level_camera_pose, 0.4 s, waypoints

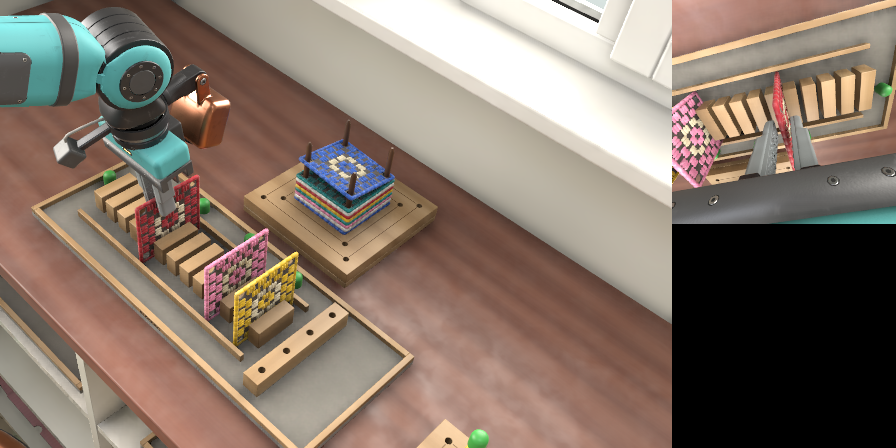R -146 691 724, 11 99 11, -73 0 68, 16. Camera 1593, 8 70 71, 99 -11 0
R464673431511599511427500568016

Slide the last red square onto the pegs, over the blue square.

R464673431511599511427500568000
